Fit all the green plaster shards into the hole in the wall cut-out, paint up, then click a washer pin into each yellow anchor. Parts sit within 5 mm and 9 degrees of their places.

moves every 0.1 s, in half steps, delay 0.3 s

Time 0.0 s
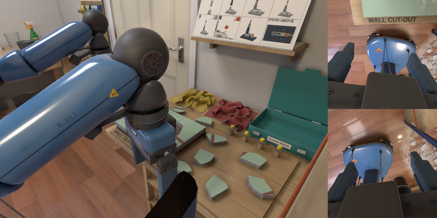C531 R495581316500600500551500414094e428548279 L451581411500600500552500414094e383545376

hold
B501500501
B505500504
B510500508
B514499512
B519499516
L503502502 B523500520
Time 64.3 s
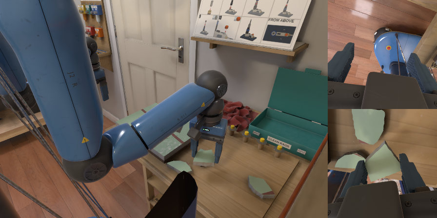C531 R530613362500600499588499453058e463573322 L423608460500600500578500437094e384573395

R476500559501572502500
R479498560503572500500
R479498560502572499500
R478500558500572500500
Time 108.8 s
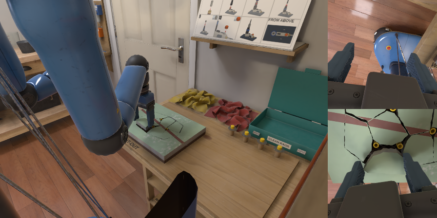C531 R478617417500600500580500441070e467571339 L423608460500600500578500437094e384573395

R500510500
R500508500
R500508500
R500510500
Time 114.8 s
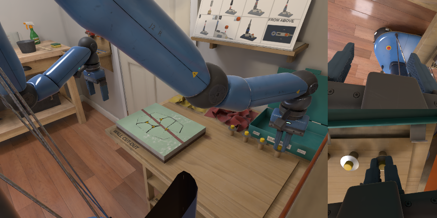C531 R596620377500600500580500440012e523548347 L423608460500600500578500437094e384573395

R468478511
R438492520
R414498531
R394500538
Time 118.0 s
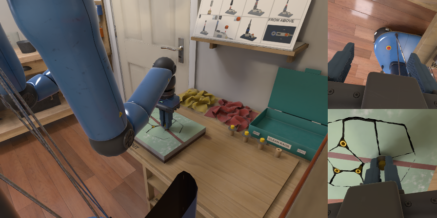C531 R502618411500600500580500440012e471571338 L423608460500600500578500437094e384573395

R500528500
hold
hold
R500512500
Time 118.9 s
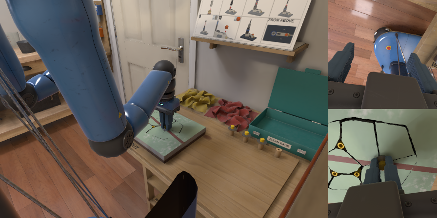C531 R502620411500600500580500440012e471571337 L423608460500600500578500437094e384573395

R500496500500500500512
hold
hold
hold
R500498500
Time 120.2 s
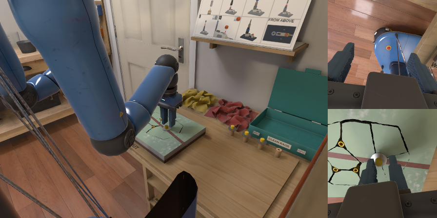C531 R505615410500600500580500440024e472571338 L423608460500600500578500437094e384573395

R615500468
R615500468
R618500468
R618500468
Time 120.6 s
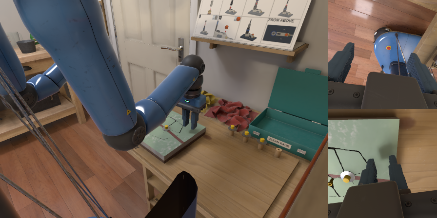C531 R527615404499600500580501440024e478570341 L423608460500600500578500437094e384573395

R617498467
R617498467
R616500470
R610500471
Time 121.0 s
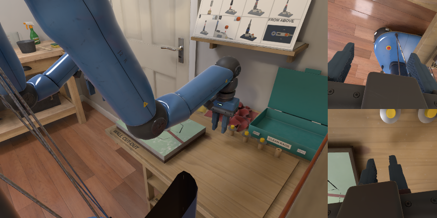C531 R553615397499600500580501440024e490566345 L423608460500600500578500437094e384573395

R591500476
R570502481
R542504489
R518506497
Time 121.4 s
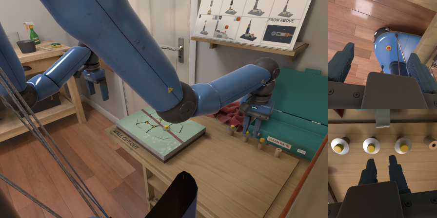C531 R578615390499600500580501440024e507558349 L423608460500600500578500437094e384573395

hold
hold
hold
hold
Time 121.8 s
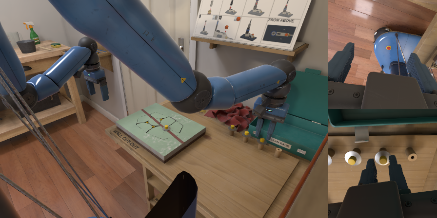C531 R586617388500600500580500440024e515553350 L423608460500600500578500437094e384573395

R499504498
R500510497
R500516497
R502518499
R500516500
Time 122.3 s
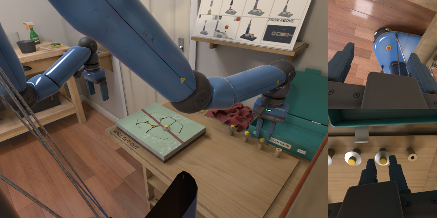C531 R586617388500600500580500440024e515553350 L423608460500600500578500437094e384573395

R500510500500500500476
hold
R500500500
hold
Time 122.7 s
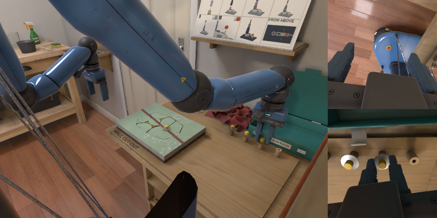C531 R586621387500600500580500440024e516552350 L423608460500600500578500437094e384573395

hold
hold
R500498500
R499488498
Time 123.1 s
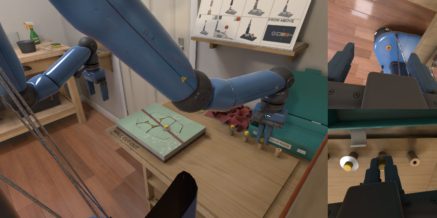C531 R586621387500600500580500440012e516552350 L423608460500600500578500437094e384573395

R499476498
R500460500
R498450501
R485460503
R466478508
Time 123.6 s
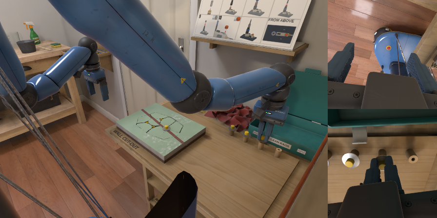C531 R586618387500600500580500440012e515553350 L423608460500600500578500437094e384573395

R437492519
R410498526
R391500530
R380498533
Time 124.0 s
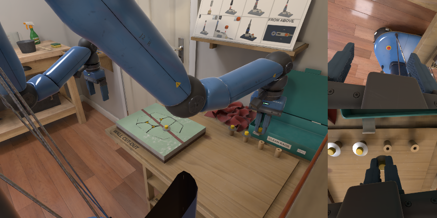C531 R581610389500600500580500440012e512555349 L423608460500600500578500437094e384573395

R379500534
R377502535
R380502536
R380500536
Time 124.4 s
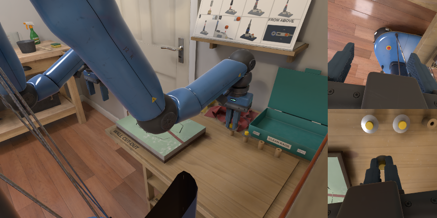C531 R556610396501600500580499440012e496564347 L423608460500600500578500437094e384573395

R377500535
R377500535
R380500536
R380500536
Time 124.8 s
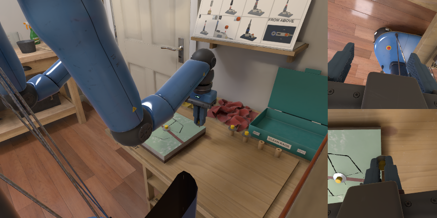C531 R529610404501600500580499440012e482569343 L423608460500600500578500437094e384573395

R388502533
R401500530
R428500523
R458502513
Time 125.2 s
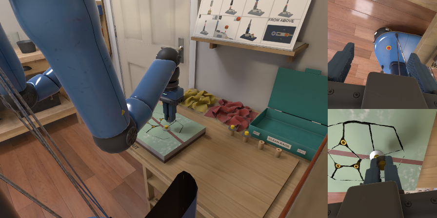C531 R502610411501600500580499440012e473571340 L423608460500600500578500437094e384573395

R480502507
hold
hold
hold
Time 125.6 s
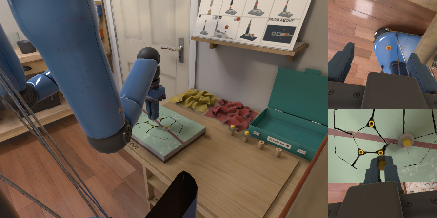C531 R488610415500600500580500440012e469571340 L423608460500600500578500437094e384573395

R500506500
R500516500
R500524500
R501526502
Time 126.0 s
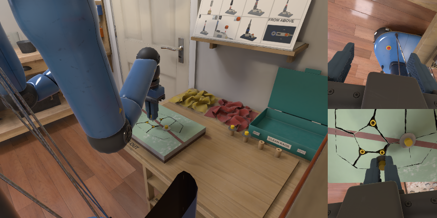C531 R488610415500600500580500440012e469571340 L423608460500600500578500437094e384573395

R500522500
R500518500
R500516500
R500516500
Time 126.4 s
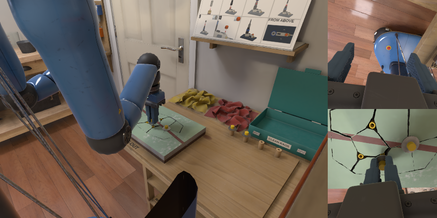C531 R488616416500600500580500440012e469571339 L423608460500600500578500437094e384573395

R500520500
R502522499
R502524499
R502526499
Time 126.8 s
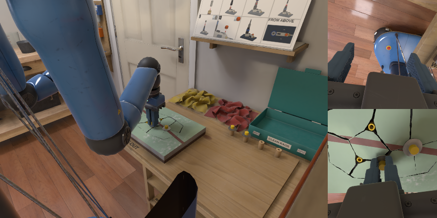C531 R488619416500600500580500440012e469571339 L423608460500600500578500437094e384573395

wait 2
R500512500
R502504499
R502500499
R500496500
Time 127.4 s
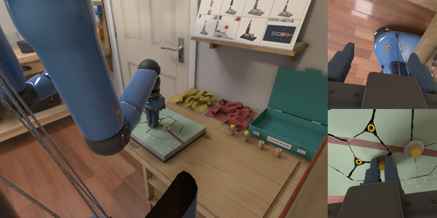C531 R488620416500600500580500440012e469571339 L423608460500600500578500437094e384573395

hold
R500494500
hold
hold
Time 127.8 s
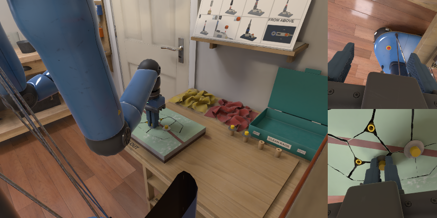C531 R488620416500600500580500440012e469571338 L423608460500600500578500437094e384573395

R500500500
hold
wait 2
R500500500500500500512
hold
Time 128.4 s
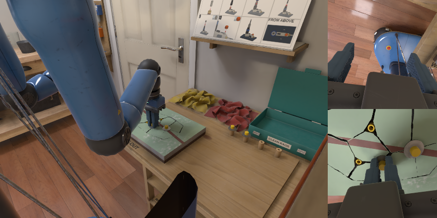C531 R488620416500600500580500440012e469571339 L423608460500600500578500437094e384573395

hold
R499500498
R499496498
R500486500
R504478499
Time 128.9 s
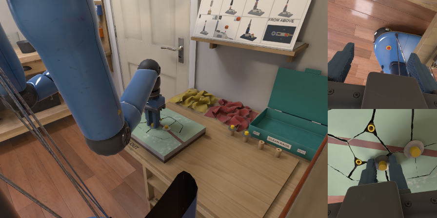C531 R488620416500600500580500440024e469571339 L423608460500600500578500437094e384573395

R512476496
R528480494
R555490490
R583498484
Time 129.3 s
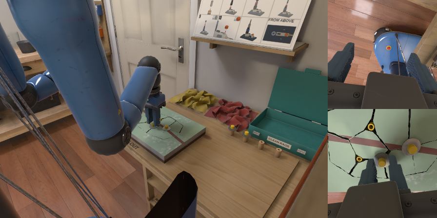C531 R489617415500600500580500440024e469571339 L423608460500600500578500437094e384573395

R605502478
R618500476
R621498476
R621500476
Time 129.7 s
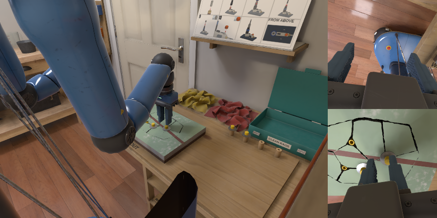C531 R503615413499600500580501440024e472571340 L423608460500600500578500437094e384573395

R622500478
R622500478
R621500476
R621498476
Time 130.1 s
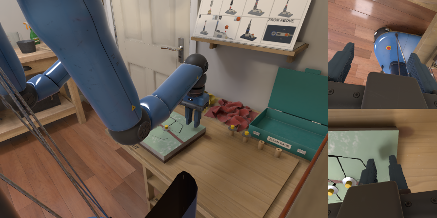C531 R530615407499600500580501440024e480569344 L423608460500600500578500437094e384573395

R621498476
R611500479
R589502482
R563502488
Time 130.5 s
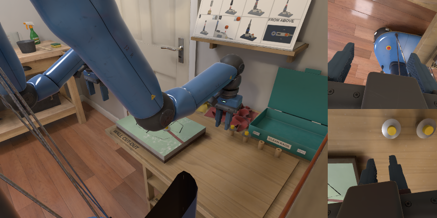C531 R557615402499600500580501440024e495564350 L423608460500600500578500437094e384573395

R534504495
R512506499
hold
R500500500
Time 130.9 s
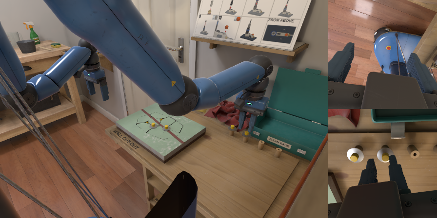C531 R575616398499600500580501440024e508556353 L423608460500600500578500437094e384573395

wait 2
R499504498
R499510498
R500516497
R502518499
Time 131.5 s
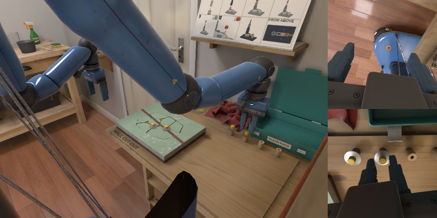C531 R576617398500600500580500440024e510555353 L423608460500600500578500437094e384573395

R500516500
R500510500500498500476
R500504500
hold
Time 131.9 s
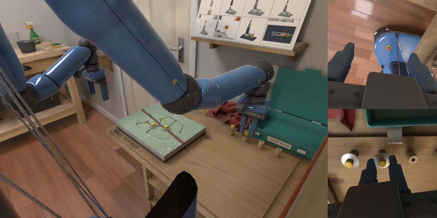C531 R576620398500600500580500440024e510555353 L423608460500600500578500437094e384573395

hold
hold
hold
R500498500
